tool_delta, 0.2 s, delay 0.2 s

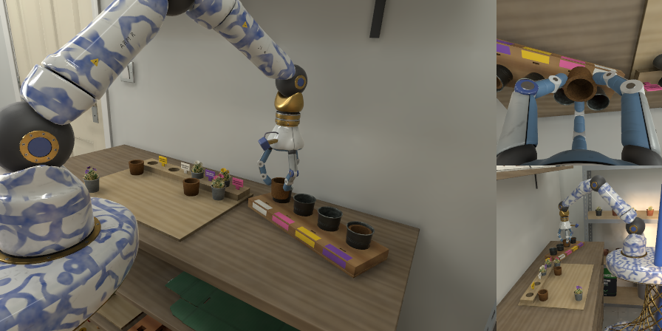R 103 306 763, 0 100 -1, -34 1 94, 46, tips 0 -29 146, 28 16 146, -28 16 147. Base. Camera 435, 2 33 94, 100 -5 0

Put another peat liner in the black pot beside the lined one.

R424438500500499500485t500506498i493496498m507496498 B500500500
